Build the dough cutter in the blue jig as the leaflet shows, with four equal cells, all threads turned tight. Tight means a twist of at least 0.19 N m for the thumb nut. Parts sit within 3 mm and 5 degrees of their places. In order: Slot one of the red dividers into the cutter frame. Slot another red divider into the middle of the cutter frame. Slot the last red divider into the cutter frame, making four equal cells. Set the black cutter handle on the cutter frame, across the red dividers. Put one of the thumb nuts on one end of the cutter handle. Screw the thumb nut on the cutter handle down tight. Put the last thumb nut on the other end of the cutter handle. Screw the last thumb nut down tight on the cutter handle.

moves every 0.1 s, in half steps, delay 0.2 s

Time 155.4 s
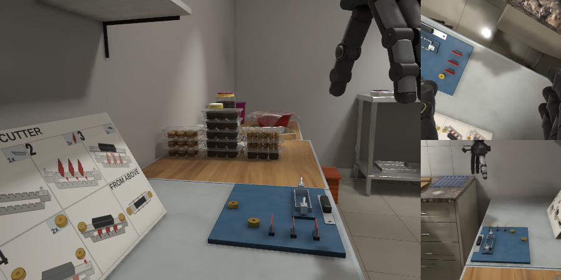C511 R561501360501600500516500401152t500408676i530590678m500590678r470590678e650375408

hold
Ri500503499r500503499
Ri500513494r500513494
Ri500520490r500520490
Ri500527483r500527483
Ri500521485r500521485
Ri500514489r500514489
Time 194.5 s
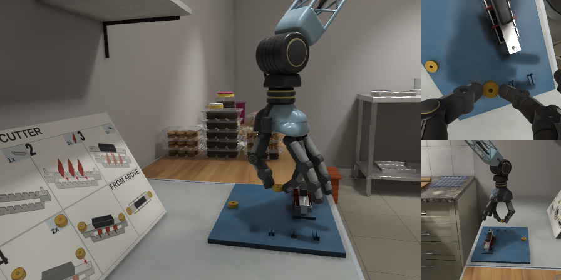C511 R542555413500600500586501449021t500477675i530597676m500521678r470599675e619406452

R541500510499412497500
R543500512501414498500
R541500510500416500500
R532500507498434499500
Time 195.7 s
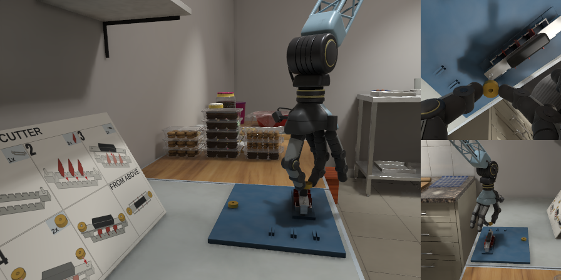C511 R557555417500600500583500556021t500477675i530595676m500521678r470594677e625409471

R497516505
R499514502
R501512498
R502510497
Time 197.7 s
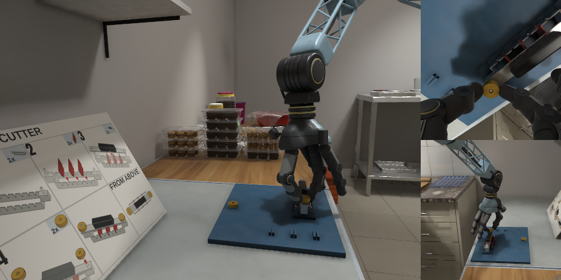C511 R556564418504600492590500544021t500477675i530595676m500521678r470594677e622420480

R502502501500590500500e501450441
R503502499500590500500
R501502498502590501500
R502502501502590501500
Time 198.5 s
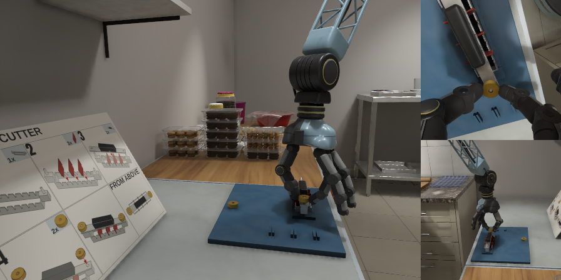C511 R556564418494600494565500424021t500477675i530595676m500521678r470594677e623402453

hold
hold
R500502500t500506498m500491497
Rt500502499m500497499
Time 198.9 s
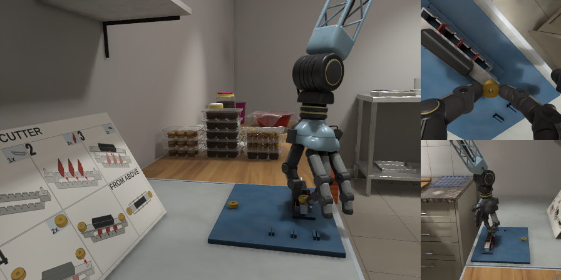C511 R557564418492600496545500410021t500476675i530595676m500521678r470594677e623401449

R500502500499500497500t500499500m500501500
R500502500500500493500
R499504502497500486500t500499500m500501500
R497506501497500483500t500499500m500501500
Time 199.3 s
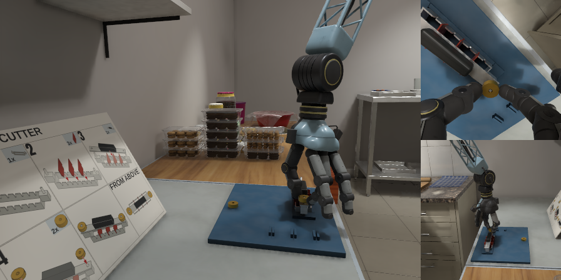C511 R557564418495600496545498411024t500475675i530595676m500522678r470594677e622402450

R497504501496500488500t500497500i500502499m500503500r500502499
R500500500499500494500t500497500m500503500
Rt500499500i500503499m500503500r500504498
Rt500499500i500515492r500516491
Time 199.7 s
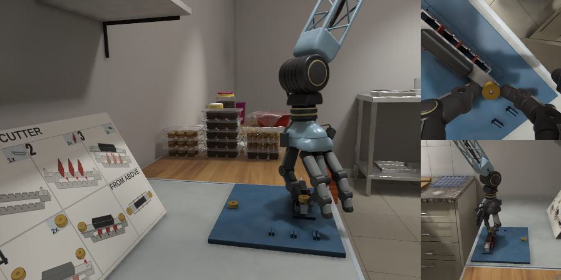C511 R556565418503600494544493411027t500473675i530595675m500524678r470595676e620406455

R498500499500492500500t500501500i500520488m500501500r500517490
R498500499500456500500t500500501i500519488m500499500r500516490
R498500499500418500500i500514490m500499500r500515489
R497500501500400500500i500509493r500511491
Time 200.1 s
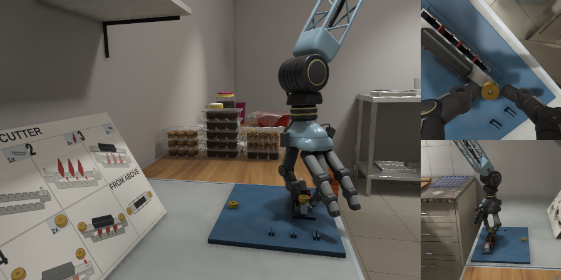C511 R556565417504600494550493414030t500472675i530612667m500526678r470610668e620406455

R499500497500398500500r500507494
R501500498500398500500i500503497r500504497
R501500498501398498500
R500500500500398500500
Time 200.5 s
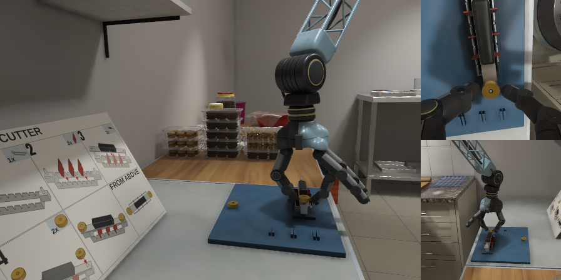C511 R556564417507600498595493469030t500472676i530623658m500525678r470623658e619412463

R501502498500400500500
R501502498502410501500i500501500
R501502498502446501500
R500500500500482500500
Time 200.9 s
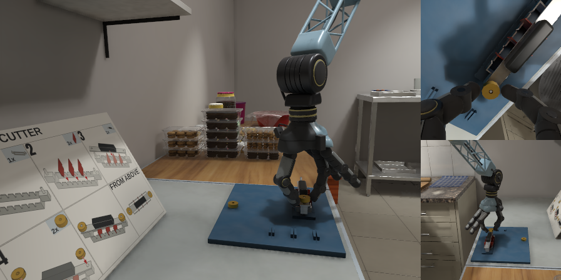C511 R556565417506600503587493549030t500472676i530625657m500525678r470625657e618418470

Re500506507
hold
R501500498
hold
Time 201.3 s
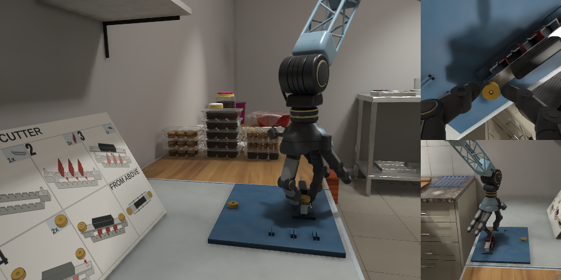C511 R556565418506600504582493556030t500472676i530625657m500525678r470625657e618419472

Rt500502500
Rt500505500m500496500
R501498498500502500500t500503499m500496499
R503496499500504500500t500506498i500497503m500491498r500497503
R502498501500506500500t500501500i500499500m500499500r500500499
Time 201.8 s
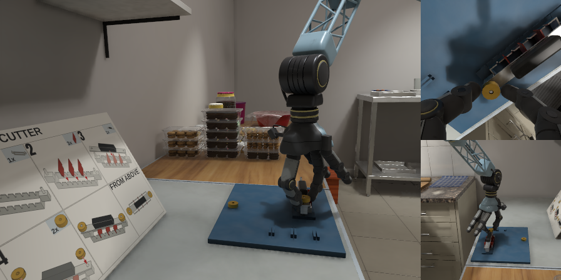C511 R556565417506600504583493556027t500474676i530625657m500525678r470625657e618419471

R500498500500510500500t500504499m500496499r500499500
R500498500500516500500t500507498i500497503m500492497r500496503
R499500502500540500500t500509497i500492506m500489496r500493506
R499500502500574500500t500507498i500492506m500490497r500492506
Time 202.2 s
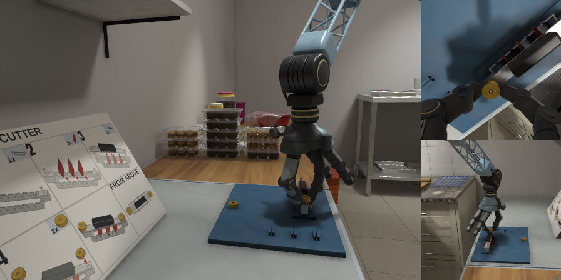C511 R557564417506600503586493551023t500476676i530623658m500522678r470623658e618418471

R499498502500596500500t500507498i500490508r500492506
R499498502500602500500i500495503m500491497r500492505
R499498502500600500500i500498501r500492505
R501500503500600500500t500506498i500499501m500492497r500492505
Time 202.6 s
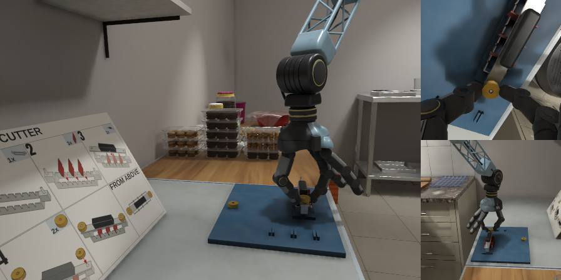C511 R556564417507600500600493497021t500476676i530610669m500521678r470613666e618414465

R501498503499602502500i500494503m500493498r500492505
R502498501499604502500i500495503r500492504
R502498501500588500500r500492504
R500498500500548500500i500496502
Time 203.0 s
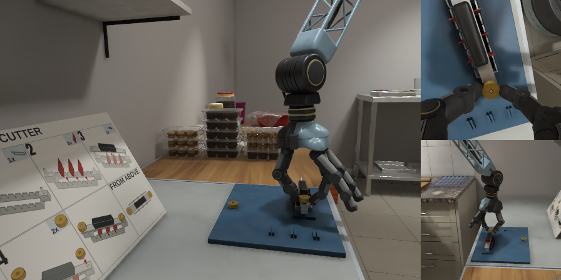C511 R556565417505600495576493436021t500477676i530608670m500521678r470605671e619409460

R500498500500514500500t500505499i500497501
hold
Ri500498501m500493498r500501500
Rm500494498
